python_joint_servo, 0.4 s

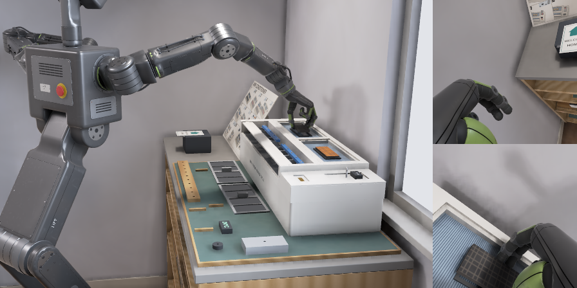R joints -62 140 20 61 101 -39 65, 623 -515 192, 1 0 -100, 71 -70 0, 35, tips 15 20 124, 24 71 125, 7 71 125, -10 42 56, -22 41 51. L joints 124 71 -119 136 65 -69 70, 410 250 249, 1 0 -100, -100 1 -1, 47, tips 15 -16 125, 24 -78 126, 6 -78 126, -10 -40 66, -21 -39 59. Torso joints 449. Base. Camera -1101 -1437 639, 77 58 -26, 61 -80 1
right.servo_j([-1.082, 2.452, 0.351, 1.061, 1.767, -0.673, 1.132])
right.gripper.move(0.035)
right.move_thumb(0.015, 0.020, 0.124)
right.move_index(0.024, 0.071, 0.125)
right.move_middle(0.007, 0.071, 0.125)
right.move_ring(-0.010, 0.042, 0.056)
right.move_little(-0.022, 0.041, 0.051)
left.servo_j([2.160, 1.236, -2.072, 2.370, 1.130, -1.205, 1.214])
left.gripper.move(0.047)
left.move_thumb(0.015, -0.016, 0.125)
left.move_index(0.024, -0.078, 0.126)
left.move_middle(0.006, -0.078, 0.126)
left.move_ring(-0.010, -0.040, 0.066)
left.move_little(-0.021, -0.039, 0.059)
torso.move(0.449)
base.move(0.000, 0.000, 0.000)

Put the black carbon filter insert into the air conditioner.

right.servo_j([-1.068, 2.481, 0.307, 1.110, 1.645, -0.663, 1.269])
right.gripper.move(0.021)
right.move_thumb(0.016, 0.033, 0.121)
right.move_index(0.023, 0.063, 0.123)
right.move_middle(0.006, 0.065, 0.123)
right.move_ring(-0.011, 0.042, 0.056)
right.move_little(-0.021, 0.041, 0.051)
left.servo_j([2.161, 1.235, -2.072, 2.370, 1.132, -1.206, 1.213])
left.move_thumb(0.015, -0.015, 0.125)
left.move_index(0.024, -0.079, 0.126)
left.move_middle(0.006, -0.079, 0.126)
left.move_ring(-0.010, -0.041, 0.066)
